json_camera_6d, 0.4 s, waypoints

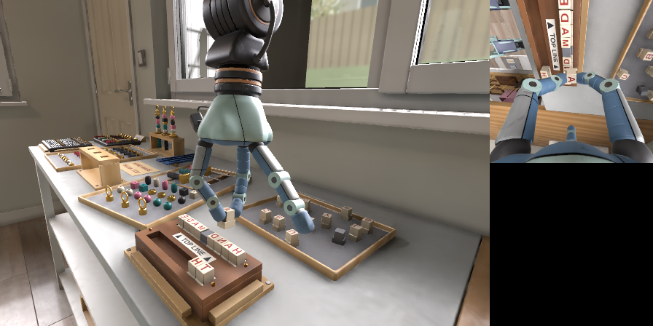R -18 63 346, -6 99 14, 97 2 24, 80, tips 0 -16 147, 14 8 147, -97 56 127. Base. Camera 1003, 2 -97 -25
{"arm": {"position": [-0.018, 0.063, 0.346], "rotation": [-0.236, -0.147, 0.961, 0.970, 0.024, 0.242], "gripper": 0.080, "thumb": [0.000, -0.016, 0.147], "index": [0.014, 0.008, 0.147], "middle": [-0.097, 0.056, 0.127]}, "base": [0.000, 0.000, 0.000]}

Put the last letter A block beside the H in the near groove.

{"arm": {"position": [-0.059, 0.078, 0.311], "rotation": [-0.229, -0.113, 0.967, 0.970, 0.052, 0.236], "gripper": 0.065, "thumb": [0.000, -0.013, 0.146], "index": [0.011, 0.004, 0.146], "middle": [-0.098, 0.056, 0.126]}, "base": [0.000, 0.000, 0.000]}
